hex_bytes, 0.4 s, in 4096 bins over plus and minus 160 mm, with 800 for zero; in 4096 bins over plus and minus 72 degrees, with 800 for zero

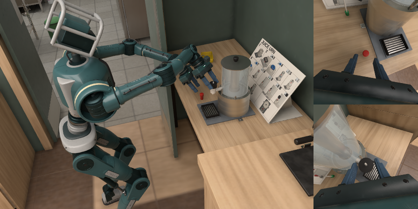R 193 886 1223, 52 75 -41, -61 0 -79, 51. L 117 999 1359, 53 83 -17, -31 1 -95, 45. Base. Camera 1080, -7 63 78, 99 12 0

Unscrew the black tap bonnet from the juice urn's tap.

7FB7FE7FA74480A8D18A4800800800800800800966800800800
